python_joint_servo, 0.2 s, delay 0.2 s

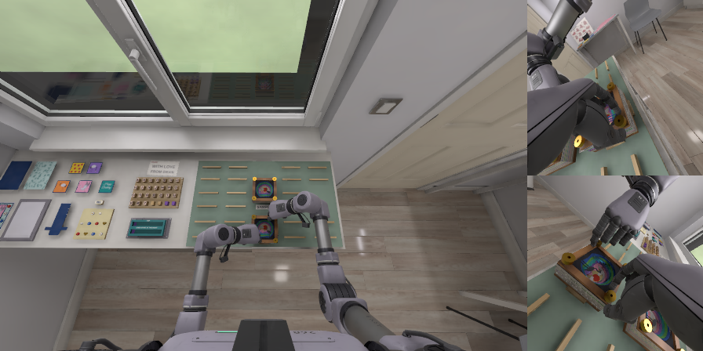R joints -2 -1 81 -142 86 78, 338 -58 75, 0 4 -100, -12 99 4, 16, tips 15 25 125, 22 68 125, 5 44 74, -11 40 66, -27 37 60. L joints -22 -2 99 -142 77 85, 237 50 76, 0 -3 -100, -9 100 -3, 15, tips 15 -26 124, 22 -68 126, 5 -43 69, -11 -41 62, -27 -38 56. Torso joints 776. Base. Head 0 69. Camera 216 0 924, 36 0 -93, 0 -100 0
right.servo_j([-0.031, -0.017, 1.416, -2.475, 1.495, 1.362])
right.gripper.move(0.016)
right.move_thumb(0.015, 0.025, 0.125)
right.move_index(0.022, 0.068, 0.125)
right.move_middle(0.005, 0.044, 0.074)
right.move_ring(-0.011, 0.040, 0.066)
right.move_little(-0.027, 0.037, 0.060)
left.servo_j([-0.382, -0.039, 1.720, -2.481, 1.346, 1.489])
left.gripper.move(0.015)
left.move_thumb(0.015, -0.026, 0.124)
left.move_index(0.022, -0.068, 0.126)
left.move_middle(0.005, -0.043, 0.069)
left.move_ring(-0.011, -0.041, 0.062)
left.move_little(-0.027, -0.038, 0.056)
torso.move(0.776)
base.move(0.000, 0.000, 0.000)
head.move(0.002, 1.198)

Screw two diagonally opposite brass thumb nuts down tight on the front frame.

right.servo_j([0.165, -0.095, 1.210, -2.734, 1.853, 0.849])
right.move_thumb(0.015, 0.026, 0.125)
right.move_index(0.022, 0.068, 0.126)
right.move_middle(0.005, 0.044, 0.073)
left.servo_j([-0.582, -0.102, 1.833, -2.558, 0.896, 1.918])
left.gripper.move(0.016)
left.move_thumb(0.015, -0.025, 0.124)
left.move_index(0.022, -0.067, 0.126)
left.move_middle(0.005, -0.043, 0.074)
left.move_ring(-0.012, -0.040, 0.065)
left.move_little(-0.027, -0.038, 0.058)
head.move(-0.001, 1.198)
